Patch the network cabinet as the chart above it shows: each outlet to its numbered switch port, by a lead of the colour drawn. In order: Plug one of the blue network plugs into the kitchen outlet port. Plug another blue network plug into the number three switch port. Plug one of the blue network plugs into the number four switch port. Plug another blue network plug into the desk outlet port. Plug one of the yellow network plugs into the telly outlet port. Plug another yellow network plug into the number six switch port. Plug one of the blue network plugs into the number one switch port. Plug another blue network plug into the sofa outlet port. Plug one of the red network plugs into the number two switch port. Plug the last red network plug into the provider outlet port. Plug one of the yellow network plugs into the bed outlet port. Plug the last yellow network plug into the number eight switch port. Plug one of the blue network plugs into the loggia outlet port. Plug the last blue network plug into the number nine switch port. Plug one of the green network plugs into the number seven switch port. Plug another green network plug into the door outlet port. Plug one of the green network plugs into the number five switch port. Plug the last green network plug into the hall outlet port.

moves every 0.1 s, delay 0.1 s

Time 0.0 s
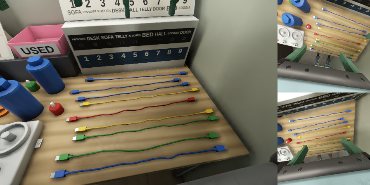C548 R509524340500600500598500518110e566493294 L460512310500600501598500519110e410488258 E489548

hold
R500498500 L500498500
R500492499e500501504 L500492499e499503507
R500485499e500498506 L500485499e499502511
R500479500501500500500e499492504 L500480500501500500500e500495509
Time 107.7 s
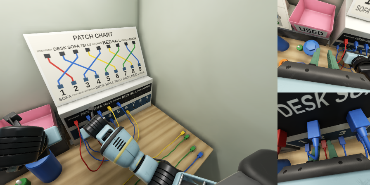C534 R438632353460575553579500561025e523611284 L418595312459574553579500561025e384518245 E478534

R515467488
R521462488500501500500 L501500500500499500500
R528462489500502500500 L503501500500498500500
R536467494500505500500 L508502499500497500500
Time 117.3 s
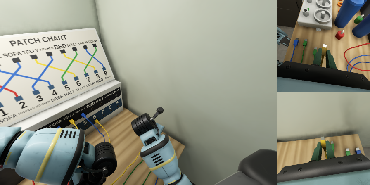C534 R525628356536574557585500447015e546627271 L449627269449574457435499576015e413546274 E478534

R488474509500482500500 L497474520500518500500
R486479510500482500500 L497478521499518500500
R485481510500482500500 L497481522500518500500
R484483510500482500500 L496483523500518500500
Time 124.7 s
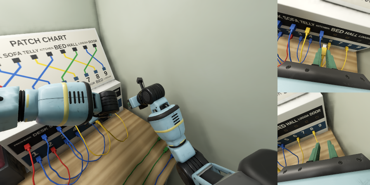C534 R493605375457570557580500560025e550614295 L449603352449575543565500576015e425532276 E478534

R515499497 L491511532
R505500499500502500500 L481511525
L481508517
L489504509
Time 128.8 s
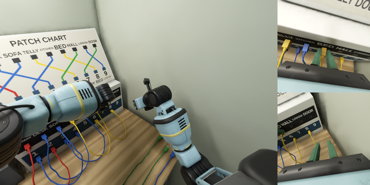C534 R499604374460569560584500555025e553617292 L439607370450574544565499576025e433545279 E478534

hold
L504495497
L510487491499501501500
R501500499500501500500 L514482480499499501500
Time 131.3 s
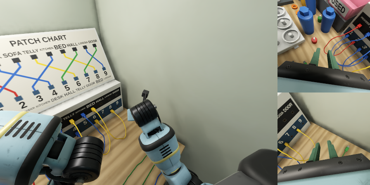C534 R502608354495574567600500507025e543622280 L436605279433574496494500600025e408525267 E478534

R499500502 L499500501 B499500500
R497500502 L498500502 B498499499
R496500502 L496500502 B497498499
R495500503 L496500503 B495497499
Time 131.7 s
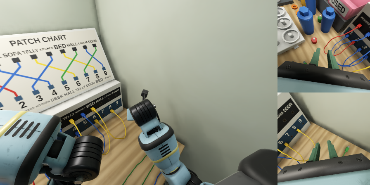C534 R501608355495574567600500507025e543622281 L435605280433574496494500600025e407525267 E478534

R494500504 L495500503 B494497499
R493499504 L494500503 B493497498
R491499505500499500500 L492500504500499500500 B493496498
R490500506 L491500506 B492496498
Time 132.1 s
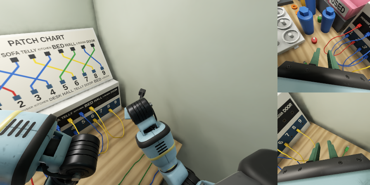C534 R498608357495574567600500507025e540621282 L432605281433574496493500600025e405525267 E478534

R489500507 L491500507 B491495498
R489500507 L490500506 B490495497
R488499508500499500500 L489500506500499500500 B489494497
R487500509 L489500507 B488494497
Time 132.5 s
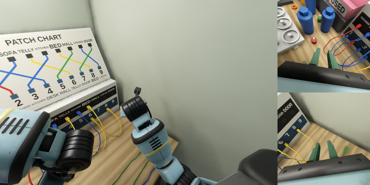C534 R494608360495574567600500508025e537619284 L428605284433574495492500600025e402525265 E478534

R486500509 L488500507 B487494497
R485500509 L487500507 B487494496
R484500509501499500500 L486500508500499500500 B486493496
R484500510 L486501509 B486492496
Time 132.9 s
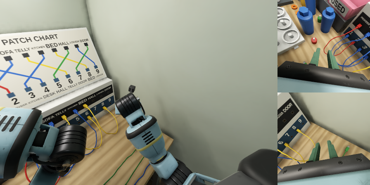C534 R487608364494574567600500509025e533616287 L423605287433574494491500600025e399525263 E478534

R484500510500499500500 L486500508 B486492496
R483499511 L486500508500499500500 B485493496
R482499511500499500500 L485500509 B485493496
R482499509 L484501508 B485492496
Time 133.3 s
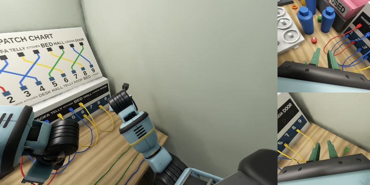C534 R480608369494574567599499510025e529612289 L416605291433574493490500599025e396525261 E478534

R483500510500499501500 L485500509 B485492496
R484500511500499501500 L486500509500499500500 B485492496
R483500510500499500500 L485500508 B485492496
R482500509500499500500 L485500508500499500500 B485493496
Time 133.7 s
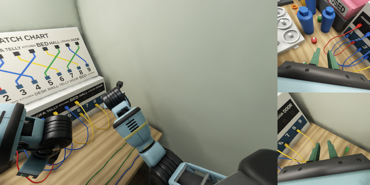C534 R472608373493574566599500511025e524607292 L410605295433574492489500599025e393526259 E478534

R483499510 L485500508 B485493496
R483500510500499500500 L485500508 B486493496
R484500509 L486500508500499500500 B487493497
R485500509500499500500 L487500508 B487493497
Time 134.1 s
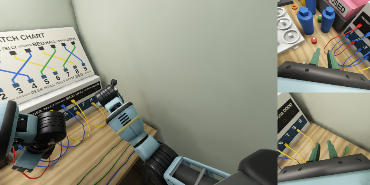C534 R465608378492574566599499512025e520602295 L403605298433574491488500599025e391526257 E478534

R485500508 L488501507e498499498 B487493497
R486499507501499501500 L488500506e499497498 B488494496
R488499507 L489499506501499501500 B489495497
R488500507500499500500 L489500506 B490495497
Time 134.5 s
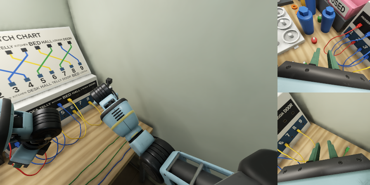C534 R459608381491574567599500514025e516596297 L398605301433574491487500599025e390526256 E478534

R488500507 L490501505 B491495498
R490500506 L491500505 B492495498
R491500505 L493500504 B492496498
R493500504500499500500 L494501503 B493497498
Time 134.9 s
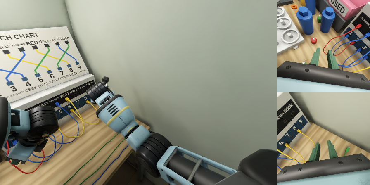C534 R454608384491574566599500514025e513591298 L394605303433574491486500599025e389526255 E478534

R494500503 L494500503 B494497498
R494500503 L494500503500499500500 B496498499
R496500502 B497498499
R497500501 L498501501
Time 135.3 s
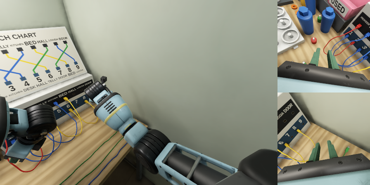C534 R452608385490574566599500515025e512587299 L391605305433574490485500599025e389527255 E478534

R498500501 B499500500
hold
L499500500
hold
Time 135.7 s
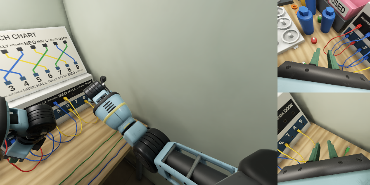C534 R451608386490574566599500515025e512586299 L391605305433574490485500599025e389527255 E478534

hold
hold
hold
R511504494500504500500e509511500 L508504491500496500500
R523509488500509500500e515522498 L517509481500491500500
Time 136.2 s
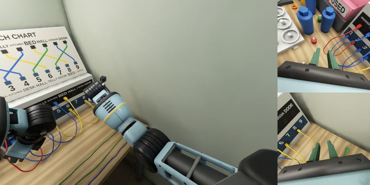C534 R451608385490574566599500515025e512586299 L391605305433574490485500599025e389527255 E478534

R533515482500514500500e517531492 L525513471500487500500
R539517479500516500500e517533486 L530515466500484500500
R543518477499518500500 L532517463500482500500
R544518477500519500500 L532517463500482500500
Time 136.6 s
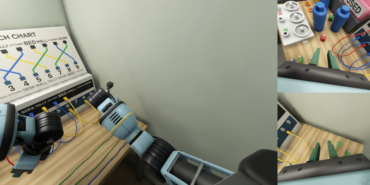C534 R464613378502574567600500497025e519599295 L401610293436574479468500595025e390530257 E478534

R544520477500519500500 L532519463499483500500
R543521477500518500500 L531519464499483500500
R541522479499518500500 L529520466500482499500
R537525481499519500500 L527524469500482499500e503518506
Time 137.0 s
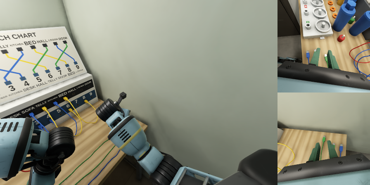C534 R482621368519574564596500471025e526611287 L415619277444574463444500583025e392537260 E478534

R528529485500518500500 L521529477500483500500
R519534490500516499500 L514533485500485500500
R509532495500513499500 L506531493500488500500
R502528498500509500500 L502527497500491500500
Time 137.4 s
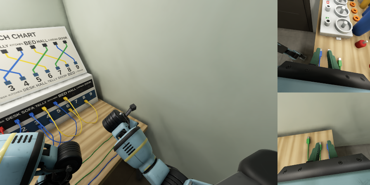C534 R495633361535574557585500447025e529617281 L424630267455574450425500567025e393546263 E478534

R500516499500505500500 L500516499500495500500
L500506500
R500500500
hold
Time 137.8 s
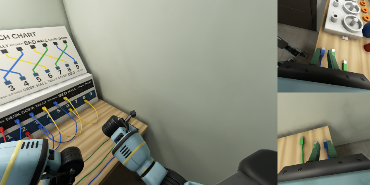C534 R496640361540574554580500440025e528617279 L425638266460574446420500560025e394552263 E478534

R500501500 L500501500
R501505500 L500506500
R502511500 L500511500
R502514500 L499514499
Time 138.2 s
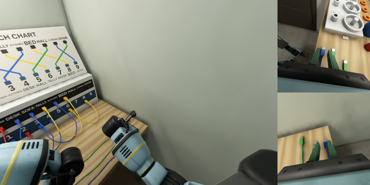C534 R496641361540574554580500440025e528617279 L425639266460574446420500560025e394553263 E478534

R502513500e505501501 L499515499500500499500
R502513500 L499515499
R502512501 L500513500
R502508500499500500500 L500508499
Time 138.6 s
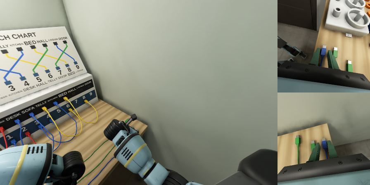C534 R497647361540574554580500440025e530618279 L424646266460574446420501560025e395557263 E478534

hold
R500500500
hold
R500500500500500500475 L500500500500499500475
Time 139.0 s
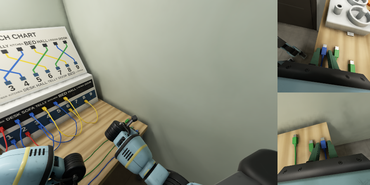C534 R497649361540574553580500440025e530618279 L424648266460574446420501560025e395558263 E478534

hold
hold
hold
R500498500500499500500 L500498500
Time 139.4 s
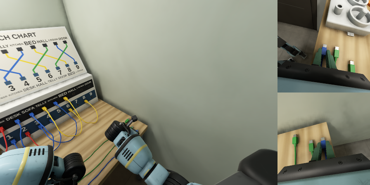C534 R497649361540574553580500440015e530618279 L424648266461575446419501559015e395558263 E478534

R500487499500498500500 L501488500500502500500
R501475498500497500500 L503475500501503500500
R501465497500496500500 L504465501501504500500
R500461499500494500500 L502461503500506501500
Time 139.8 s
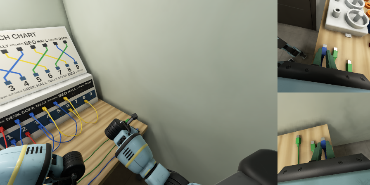C534 R497644361539575554582500442015e531618279 L425642266460575448421500561015e394555263 E478534

R492461508500490500500 L496461513499509501500e502471501
R483465517500487500500 L490464525499513500500e505472502
R476470524500485500500 L485470534499515500500e505477502
R472475529501483500500 L481475539500516500500e505481501
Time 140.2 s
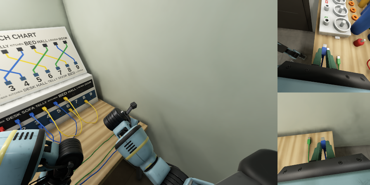C534 R494627364530575559589500454015e530616283 L423626271452575454430500571015e394543263 E478534

R469478532501482500500 L479478543500517500500
R467479533501482501500 L478480545501518500500
R466483533500482501500 L478483545500518500500
R466483534500482500500 L477482545500518500500
